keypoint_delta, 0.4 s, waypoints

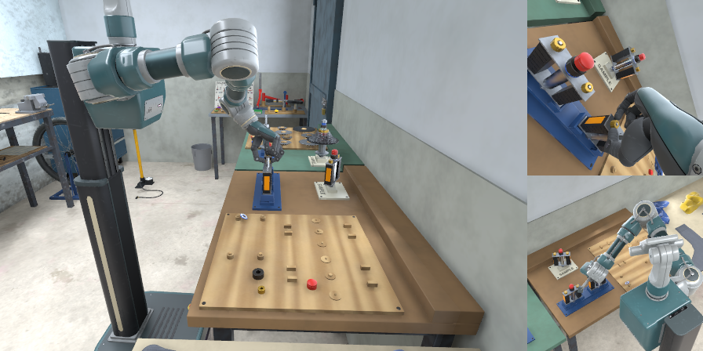R 17 334 904, 3 94 -35, 99 1 12, 6, tips 18 31 107, 18 62 108, 7 43 65, -10 41 58, -22 41 52. Base. Camera 440, 0 38 92, 100 -1 0

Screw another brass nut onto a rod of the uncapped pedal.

R475499484566501513551501555t500500499i500501500m500500505r500500503l501500502 B500500500
